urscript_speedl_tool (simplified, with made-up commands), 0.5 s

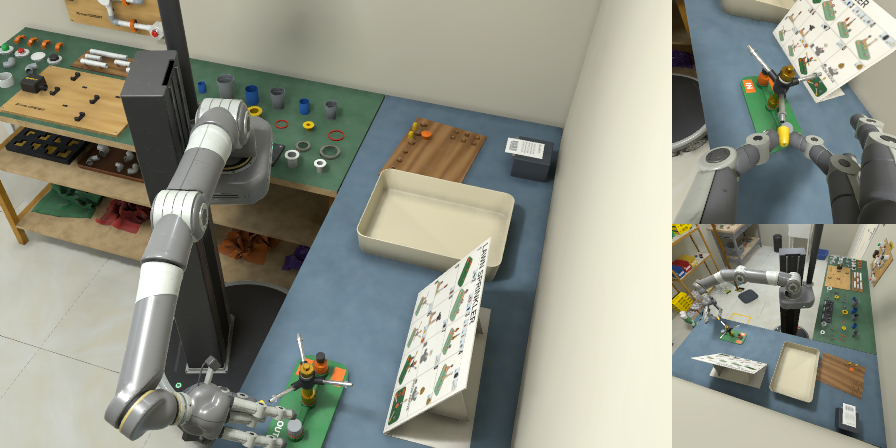R -174 1251 711, 67 64 38, 68 -30 -67, 10, tips 0 -18 175, 30 95 176, 0 15 177, -30 95 176. Base. Camera 1413, 0 71 70, 100 0 0

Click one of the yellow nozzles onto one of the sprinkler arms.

speedl(in_tool([-0.004, -0.002, 0.006, 0.00, 0.00, 0.00]), a=5)
rq_move(255)
set_thumb([0.000, -0.025, 0.014])
set_index([0.000, -0.003, 0.001])
set_middle([0.000, 0.036, 0.022])
set_ring([0.000, -0.003, 0.002])
set_base([0.000, 0.000, 0.000])
